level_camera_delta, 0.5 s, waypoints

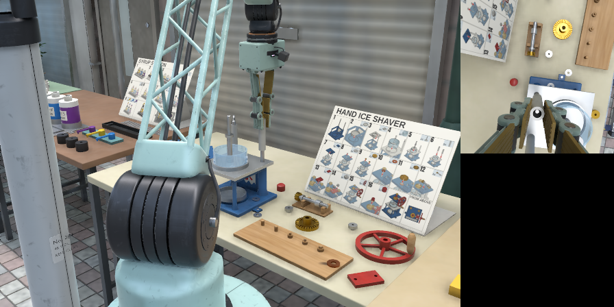R 87 426 1444, 0 100 -1, -69 -1 -72, 21. Base. Camera 686, -1 35 94, 100 3 0

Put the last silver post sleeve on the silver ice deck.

R500541500501500500479
